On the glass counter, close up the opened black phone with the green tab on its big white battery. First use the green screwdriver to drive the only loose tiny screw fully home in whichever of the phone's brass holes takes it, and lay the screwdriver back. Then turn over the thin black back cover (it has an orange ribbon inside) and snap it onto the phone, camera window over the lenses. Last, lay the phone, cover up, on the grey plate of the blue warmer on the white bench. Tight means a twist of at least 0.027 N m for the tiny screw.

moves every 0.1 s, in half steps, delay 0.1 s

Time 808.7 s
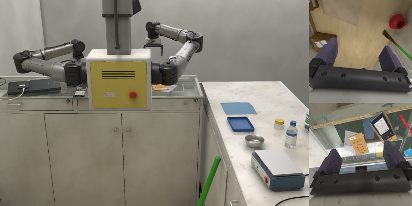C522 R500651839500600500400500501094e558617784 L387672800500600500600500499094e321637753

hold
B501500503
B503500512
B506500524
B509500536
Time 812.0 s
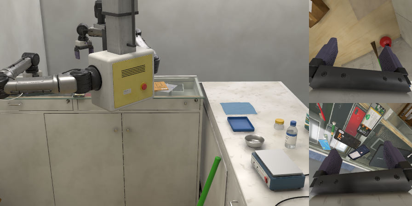C522 R386660854500600500427500431094e467626855 L332681748500600500573500569094e317646668

R500536500e500534500 L500536500e500534500
R500534500e501534498 L500534500e500534500
R500542500e500542500 L500542500e500542500
R500540500e500542500 L502542499e500542500
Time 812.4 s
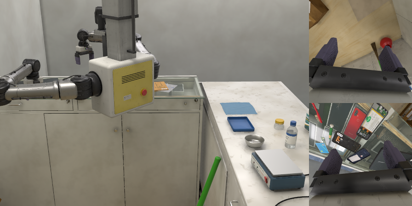C522 R386668854500600500427500431094e467634855 L332689747500600500573500569094e317654668

R500540500e500540500 L502540501e500540500
R500540500e500540500 L500540500e500540500
R500540500e500540500 L498540499e500540500
R500538500e500540500 L500540500e500540500
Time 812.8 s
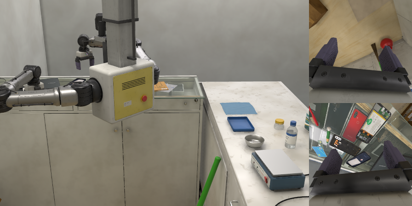C522 R386677854500600500427500431094e467642855 L332698747500600500573500569094e317662668

R500538500e500538500 L500538500e500540500
R500538500e500538500 L500538500e500538500
R500534500e500536500 L500534500e500536500
R500524500e499530498 L500524500e499532502
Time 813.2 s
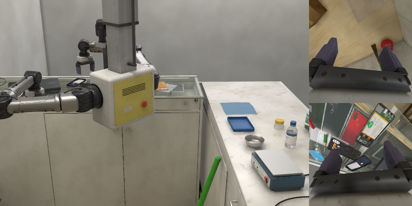C522 R386684854500600500427500431094e467650855 L332705747500600500573500569094e317670668

Re499516498
R500502500
hold
hold
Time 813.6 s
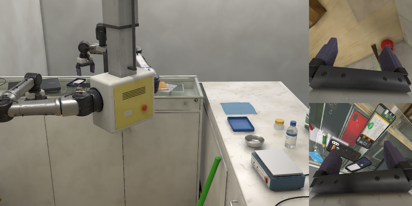C522 R386685854500600500427500431094e467652854 L332706747500600500573500569094e317672668

hold
R500506506500516500460 L500502500
R498510516500534500460
R495516528500560500460
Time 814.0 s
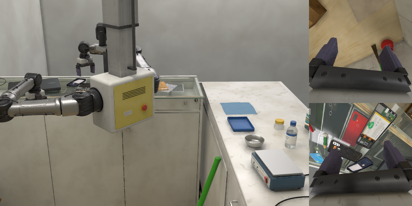C522 R386686855500600500420500440094e467653855 L332707747500600500573500569094e317672668

R494520536500582500500
R494526544499598502460
R493526548499604502460
R493526548500608500460
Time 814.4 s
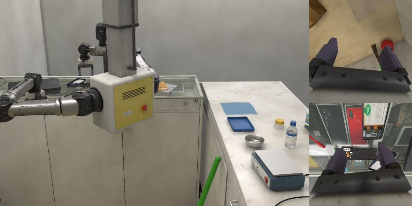C522 R385691863500600500400500492067e466654855 L332707747500600500573500569094e317672668

R491526547500608500460
R491528547500606500462e489504495
R494528546499606502500
R494526546499606502500
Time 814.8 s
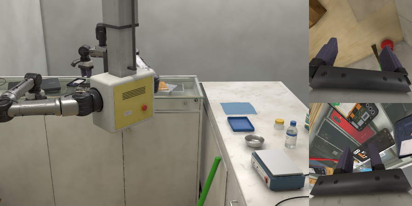C522 R383697874499600500429500571028e463656854 L332707747500600500573500569094e317672668

R493528548499608502500
R491526547500606500500
R494528544500600500500
R496534536500584500500
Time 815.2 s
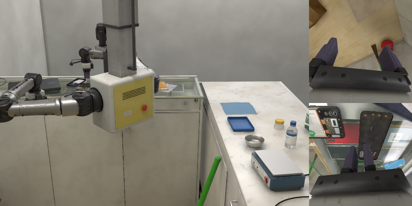C522 R382702883499600500497500600016e459659853 L332707747500600500573500569094e317672668

R497540528499562502500
R498546516500536500500
R500550508500516500500
R499544504
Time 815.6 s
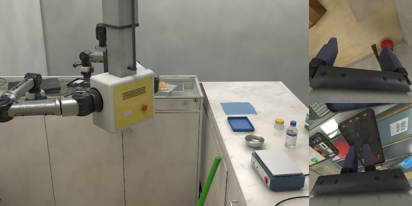C522 R382710887499600500527500596016e457663853 L332707747500600500573500569094e317672668

R501536502
R499520502
R500510500
R500502500
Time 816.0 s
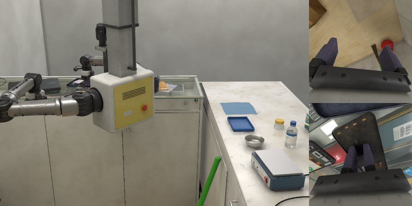C522 R382716888498600500527500596016e456667853 L332707747500600500573500569094e317672668

hold
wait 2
R501500498
R502500494500498500500
R500502492500496500500
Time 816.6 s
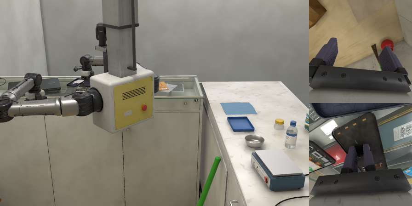C522 R382717888498600500527500596016e457667853 L332707747500600500573500569094e317672668

R501504490500496500500
R500506494
R501508498
hold
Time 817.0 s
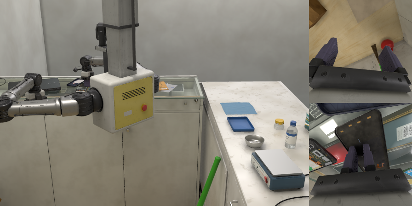C522 R382717886498600500525500597016e458667853 L332707747500600500573500569094e317672668

R501504498
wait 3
R501500498
R501498498
R498498499
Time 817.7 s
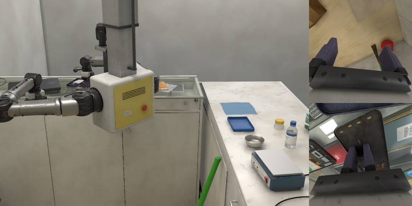C522 R382718886499600500525500597016e458667854 L332707748500600500573500569094e317673668

R496498501
hold
hold
hold
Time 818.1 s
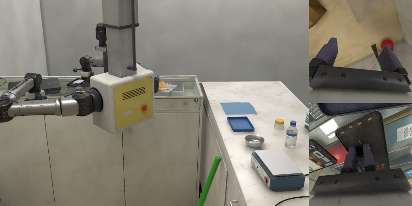C522 R382717886498600500525500597016e457667853 L332707747500600500573500569094e317672668

hold
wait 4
R502502501
hold
hold
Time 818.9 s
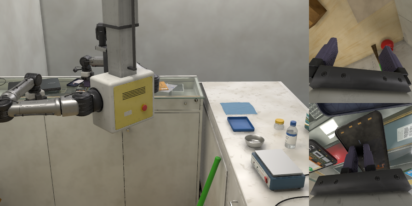C522 R382718886498600500525500597016e457667853 L332707747500600500573500569094e317672668

hold
hold
hold
R498498499
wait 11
R500502500
hold
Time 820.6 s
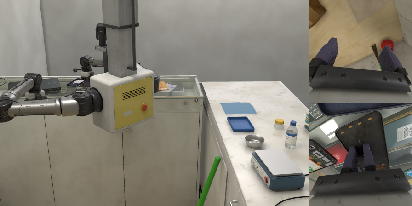C522 R382717886498600500525500597016e457667853 L332707747500600500573500569094e317672668

hold
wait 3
R500498500
hold
hold
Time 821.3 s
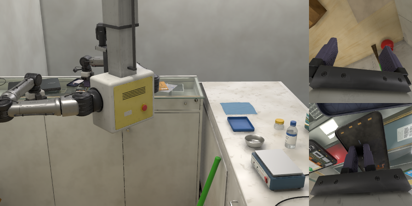C522 R382717886498600500525500597016e457667853 L332707747500600500573500569094e317672668

hold
R499502502
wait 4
R500500500500498500490
hold
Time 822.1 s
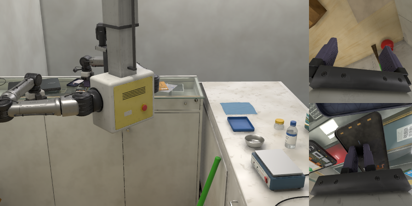C522 R382718886498600500525500597016e457667853 L332707747500600500573500569094e317672668

R500500500500500500500
hold
hold
hold
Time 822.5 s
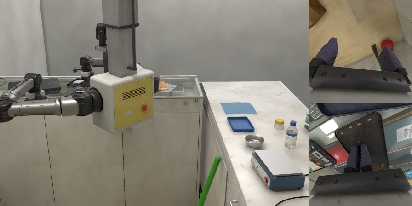C522 R382718886498600500525500597003e457667853 L332707747500600500573500569094e317672668

R500500500500500500497
hold
R500500500500500500504
hold
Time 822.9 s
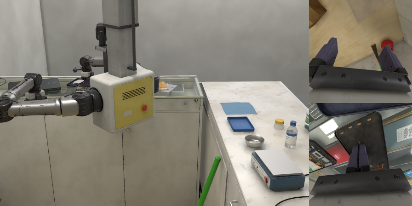C522 R382718886498600500525500597001e457667853 L332707747500600500573500569094e317672668

hold
hold
hold
R500494500
R500486500
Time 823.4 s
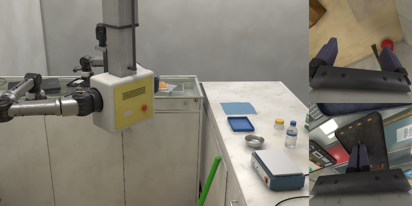C522 R382718886498600500525500597002e457667853 L332707747500600500573500569094e317672668

R500474500
R500466500
R500462500
R500462500
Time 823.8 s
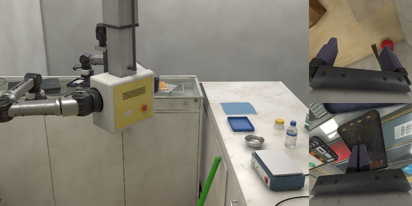C522 R382712886498600500525500597002e457664853 L332707747500600500573500569094e317672668

R500470500
R502480501
hold
R500496500
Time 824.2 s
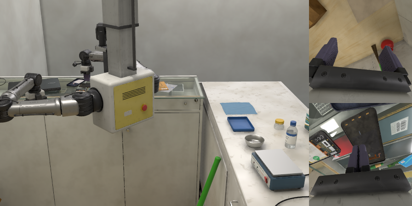C522 R382706886498600500525500597002e457662853 L332707747500600500573500569094e317672668

hold
hold
R501500490500498506500 L504498516500512500500
R500498475500496516500 L509496536500528500500
R501494457498492529500e572494526 L517496567500550500500
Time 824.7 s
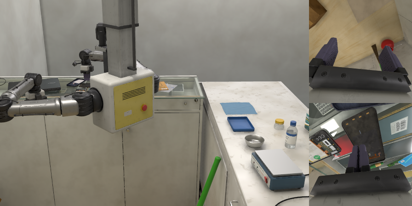C522 R382706885495600500524501597002e461662854 L333706749500600500576500565094e317672672

R501490442498490539500 L523494589500568500500
R502488430498488547500 L526492604500580500500
R502488424499488551500 L526490611500584500500
R501488419500488552500 L527490613500586500500
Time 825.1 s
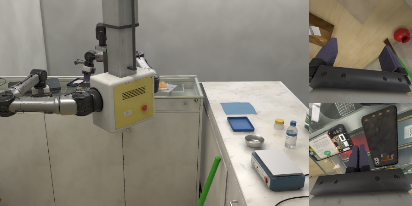C522 R382705875472596499517506598002e475662858 L337705765500600500596500528094e316672687

R501488419500488552500 L528490611502588501500e515488612
R503486422500486552500 L526490611502588501500
R503486422502488552500 L525490613502586501500
R503484422502490552500 L527492613500586500500
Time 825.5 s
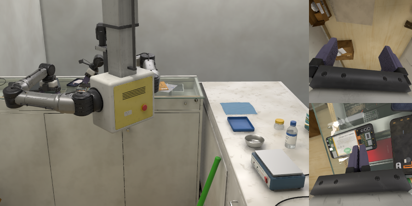C522 R382702858440580497505508600002e491667861 L342703788500600500594500466094e319671711

R505484421504490553500 L527490613502586501500
R504484422505490551500 L526490611502586501500
R504488424505492549500 L526492609502584501500
R500494438504494540500 L528500595501572502500e556488584
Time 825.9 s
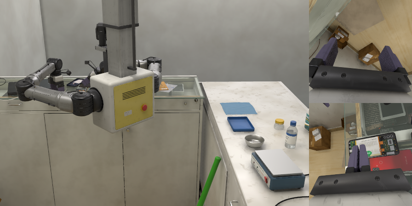C522 R382698840413550494495504600002e503678861 L349701814501600500551499414094e331669739

R500504454502496530500 L533510575501558502500e550492567
R495518474502498517500 L536524545502536501500
R491528487502498509500 L535532522502516501500
R490528497 L527528507
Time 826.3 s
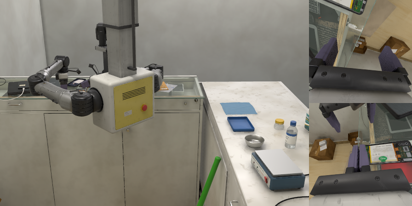C522 R382699832406534493492500600002e503687860 L356703827500600500518500402094e339669748

R492524498e494510498 L518518503500500500500
R496514501 L508508502
R498508501
L500502500
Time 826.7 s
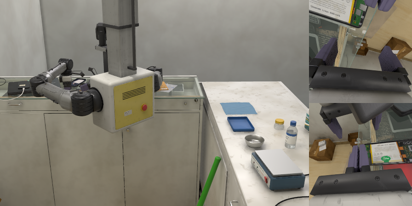C522 R380704832406532492492500600002e502690859 L360707828500600500517500401094e340671750

hold
hold
hold
R500504500
R500508500
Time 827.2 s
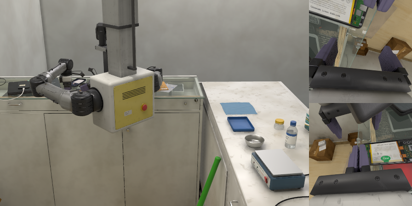C522 R380704832406532492492500600002e502690859 L360707828500600500517500401094e340671750

R498514499
R498518499
R499520498
R499520498
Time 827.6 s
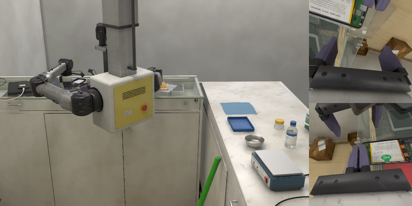C522 R380708832406532492492500600002e502693859 L360707828500600500517500401094e340671750

R498516499
R500512500
R500508500
R500504500
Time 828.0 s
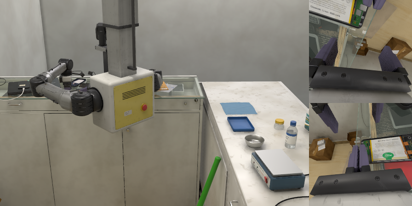C522 R380711832406532492492500600002e502695858 L360707828500600500517500401094e340671750

R500502500
hold
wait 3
R499500502
R499502502
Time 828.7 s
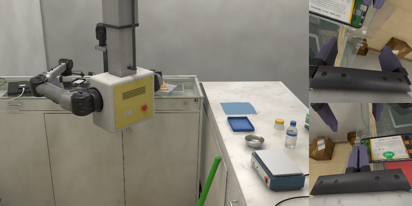C522 R380711832406532492492500600002e502695858 L360707828500600500517500401094e340671750

hold
R500504500
hold
hold
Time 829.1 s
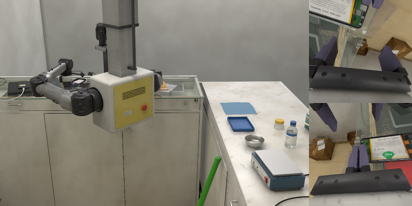C522 R380712832406532492492500600002e502695858 L360707828500600500517500401094e340671750

hold
hold
hold
hold
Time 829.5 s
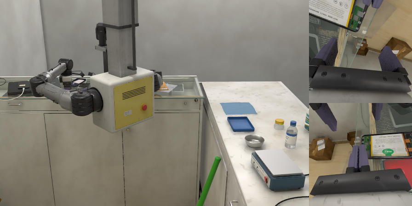C522 R380712832406532492492500600001e502695858 L360707828500600500517500401094e340671750

hold
hold
hold
hold
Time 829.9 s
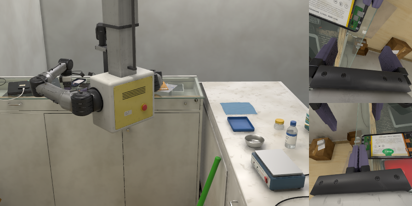C522 R380712832406532492492500600001e502695858 L360707828500600500517500401094e340671750

R498498499500500500515
R496498501
R490496499
R488494499
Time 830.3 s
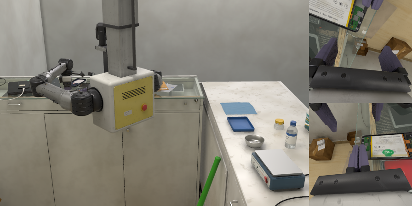C522 R379711832406532492492500600001e501695858 L360707828500600500517500401094e340671750

R488492499
R490494499
hold
hold
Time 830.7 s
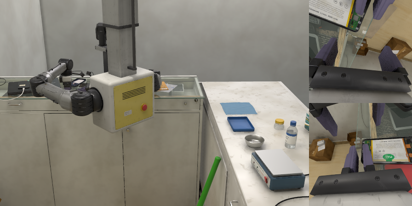C522 R377710832406532492492500600016e499695859 L360707828500600500517500401094e340671750

hold
R500500500
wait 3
R500494500 L490498499
R500488500497502497500 L478496498
R498484501489506489500 L457494497
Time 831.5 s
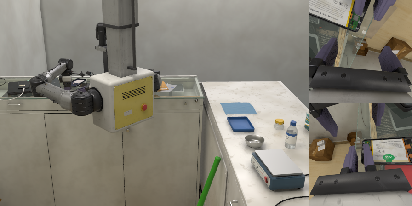C522 R377710832406532492492500600016e499695859 L359707828500600500517500401094e340671749

R495486503479514478500 L443492497
R495492505468522466500e469464506 L433490496
R495500505460528458500e461460506 L431490496
R495504505457536453500 L431492494
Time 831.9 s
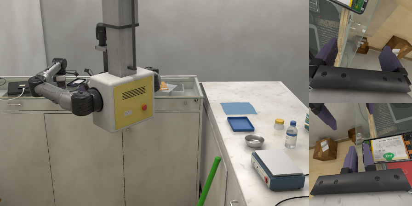C522 R376707832412548496505518598016e493687860 L347706827500600500517500401094e337670747

R495506505457540451500 L437492495
R495504505461544452500e444464499 L452492495
R496504507463548453500 L469496498
R496502507469552454500 L485498500
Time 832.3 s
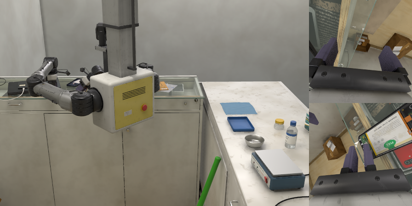C522 R375709833432574500542538582016e482681860 L335704827500600500517500401094e337669746

R497502505471554455500
R497504505477556456500 L500500500
R498502506481558455500
R498502506485560457500
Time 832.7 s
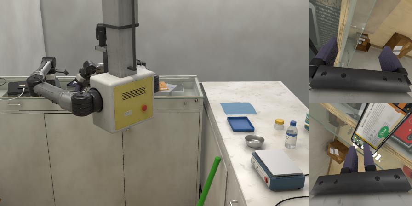C522 R375709835460592505581532549016e468675858 L334704827500600500517500401094e337669746

R497500505491562458500
R498504506494558461500
R499506504496550468500
R499516502500534477500
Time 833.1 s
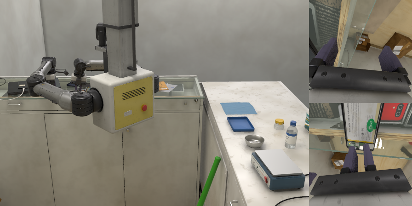C522 R374709836491599508599508509016e456671853 L334704827500600500517500401094e337669746

R500522500501520488500
R500524500
R501522502501502498500
R499516502
